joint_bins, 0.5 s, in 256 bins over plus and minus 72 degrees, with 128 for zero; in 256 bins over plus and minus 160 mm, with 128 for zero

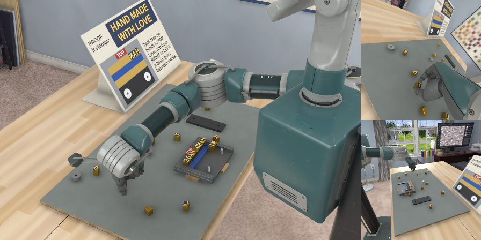R joints 81 -19 -98 78 -121 114 -41, 430 220 69, 1 -2 -100, 71 -70 2, 5, tips 15 33 124, 16 62 125, 7 44 65, -10 41 58, -21 40 52. Torso joints 750. Camera -283 707 885, 59 -57 -58, -70 -72 0

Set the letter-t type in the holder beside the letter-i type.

139 165 121 184 121 116 113 0 128 128 128 128 128 128 128 129 128 128 129 127 128 128 128 128
